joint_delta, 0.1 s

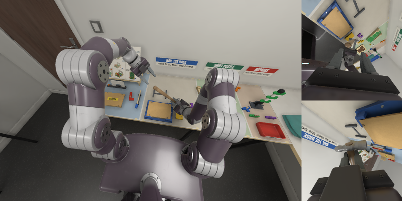R joints 5 34 33 128 -33 -76 131, 446 -107 157, 77 46 -45, -64 51 -58, 19. L joints 2 2 31 83 -143 -69 24, 447 73 366, 2 -56 -83, 65 -62 44, 52. Torso joints 701. Base. Camera 12 9 804, 54 7 -84, 14 -99 0

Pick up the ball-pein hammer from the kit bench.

R493545523474477426566491 B500500500
